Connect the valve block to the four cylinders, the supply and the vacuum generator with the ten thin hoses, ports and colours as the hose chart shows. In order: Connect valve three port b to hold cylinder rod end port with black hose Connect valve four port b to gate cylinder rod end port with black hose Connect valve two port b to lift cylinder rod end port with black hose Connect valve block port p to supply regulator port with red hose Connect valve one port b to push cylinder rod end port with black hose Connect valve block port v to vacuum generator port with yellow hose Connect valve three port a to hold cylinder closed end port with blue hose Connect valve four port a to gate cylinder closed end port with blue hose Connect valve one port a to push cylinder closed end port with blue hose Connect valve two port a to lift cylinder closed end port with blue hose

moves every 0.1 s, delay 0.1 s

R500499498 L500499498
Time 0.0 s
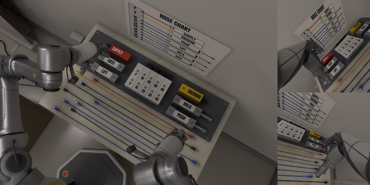C578 R525706246500600500574500567104t509490633i525612635m507613635r489613631e555674159 L457703325500600500426500433104t509510633i525388635m507387635r489387631e366704320

R500497498 L500497498
R500492498e500494501 L500492498e502494500
R500485499e500487501 L500485499e502486500
R499479498e500482501 L499478498e503482501
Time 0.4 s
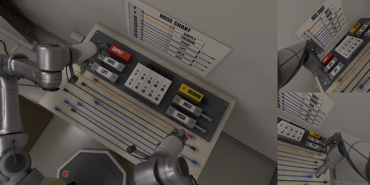C578 R526703246500600500574500567104t509490633i525612635m507613635r489613631e555672159 L457701325500600500426500433104t509510633i525388635m507387635r489387631e366703320

R499475498e500480501 L499474498e504479501
R500475498e500479501 L500474498e503478501
R500477498e500479501 L500476498e503479501
R500479499e500480500 L500478498e502480500
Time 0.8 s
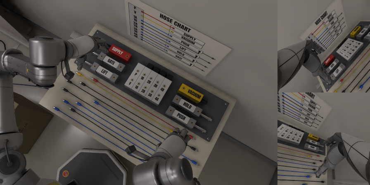C578 R525693246500600500574500567104t509490633i525612635m507613635r489613631e555663159 L457690325500600500426500433104t509510633i525388635m507387635r489387631e367694320

R500481499e500483501 L500481499e502482500
R500481498e501484501 L499481499e502483500
R500479498e501481500 L500479498e502481500
R499478498e500479500 L500477498e502479501
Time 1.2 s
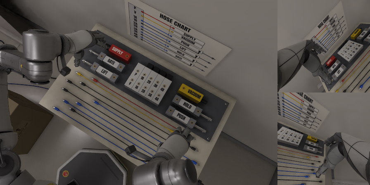C578 R526684246500600500574500567104t509490633i525612635m507613635r489613631e555654159 L457682325500600500426500433104t509510633i525388635m507387635r489387631e367685320

R499479498e500481501 L500479498e503481501
R500480498e501483501 L499480498e502482500
R500482499e501483501 L500481498e501482500
R500487498e501486500 L500486498e500486500
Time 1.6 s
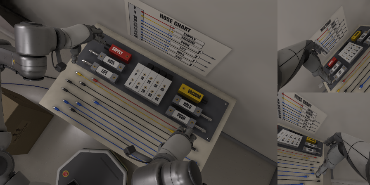C578 R525675246500600500574500567104t509490633i525612635m507613635r489613631e555645159 L457673325500600500426500433104t509510633i525388635m507387635r489387631e367676320

R500493498e501493500 L500493498
hold
hold
hold
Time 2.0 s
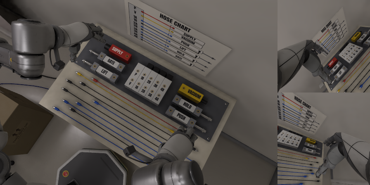C578 R525673246500600500574500567104t509490633i525612635m507613635r489613631e555641159 L457671325500600500426500433104t509510633i525388635m507387635r489387631e366672320

hold
L499498498
B497497507
B492492523
B486487540
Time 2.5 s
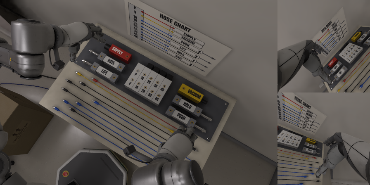C578 R524673247500600500573500568104t509490633i525612635m507613635r489613631e555641161 L454671325500600499427499432104t509510633i525388635m507387635r489387631e361671316

B481482552
B479479559
B479478561
B480480556
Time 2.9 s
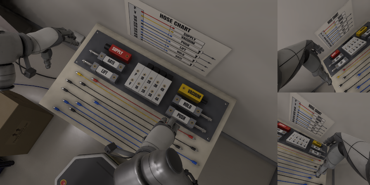C578 R511672252500600500563500578104t509490633i525612635m507613635r489613631e554641171 L430670319500600500437500422104t509510633i525388635m507387635r489387631e342671300

B484484545
B490490529
B496496513
hold
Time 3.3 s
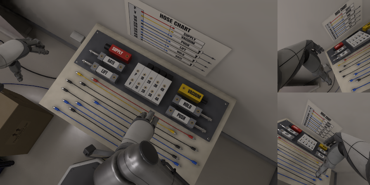C578 R498673255500600500552500586104t509490633i525612635m507613635r489613631e552641181 L410670310500600500448500414104t509510633i525388635m507387635r489387631e325672280

hold
hold
hold
hold
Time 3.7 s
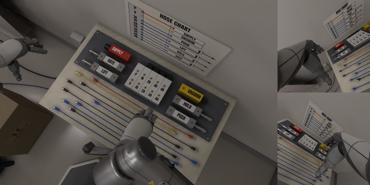C578 R498673256500600500551500586104t509490633i525612635m507613635r489613631e552641182 L409671311500600500449500414104t509510633i525388635m507387635r489387631e324671279

hold
hold
hold
Ri499500500m500498500
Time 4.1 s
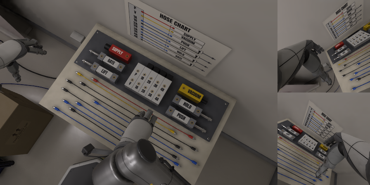C578 R498673256500600500551500586104t509490633i525612635m507613635r489613631e552641181 L409670311500600500449500414104t509510633i525388635m507387635r489387631e324671279

Ri497500500m499479498r499489501
Ri494500500m498453484r499455493
Ri493500500m500442458r500437468
Rm501460454r501448444
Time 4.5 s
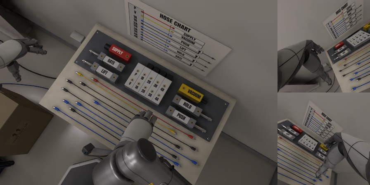C578 R498673256500600500551500586087t509490633i520612635m505575626r487580629e552641181 L409670311500600500449500414104t509510633i525388635m507387635r489387631e324671279

Rm502484468r502477451
Rm501496488
Rm500499493r500500492
Rm500500495
